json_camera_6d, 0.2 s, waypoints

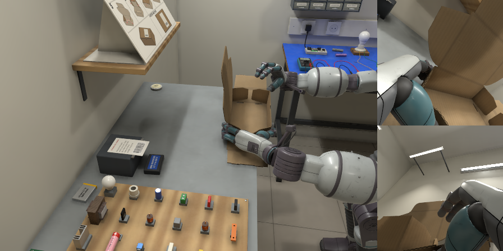R 306 -171 1292, -74 53 -42, -17 -74 -65, 74, tips 20 9 153, 29 103 154, 5 103 154. L 218 13 1127, 17 -32 93, 99 7 -15, 119, tips 23 26 145, 31 -147 144, 8 -139 151. Base. Camera 1467, -1 -84 -55
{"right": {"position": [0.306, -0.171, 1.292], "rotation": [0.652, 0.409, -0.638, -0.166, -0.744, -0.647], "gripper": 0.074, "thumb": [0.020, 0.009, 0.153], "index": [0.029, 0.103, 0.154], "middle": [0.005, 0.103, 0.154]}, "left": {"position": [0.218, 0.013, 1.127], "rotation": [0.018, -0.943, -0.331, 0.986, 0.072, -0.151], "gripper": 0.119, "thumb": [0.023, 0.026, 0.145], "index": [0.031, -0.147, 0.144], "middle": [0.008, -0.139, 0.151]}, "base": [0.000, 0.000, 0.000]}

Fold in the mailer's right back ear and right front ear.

{"right": {"position": [0.305, -0.171, 1.291], "rotation": [0.653, 0.407, -0.639, -0.165, -0.747, -0.644], "gripper": 0.057, "thumb": [0.022, 0.019, 0.153], "index": [0.029, 0.103, 0.154], "middle": [0.005, 0.103, 0.154]}, "left": {"position": [0.220, 0.015, 1.133], "rotation": [0.024, -0.944, -0.329, 0.983, 0.082, -0.165], "gripper": 0.119, "thumb": [0.013, 0.009, 0.150], "index": [0.030, -0.127, 0.152], "middle": [0.007, -0.130, 0.152]}, "base": [0.000, 0.000, 0.000]}
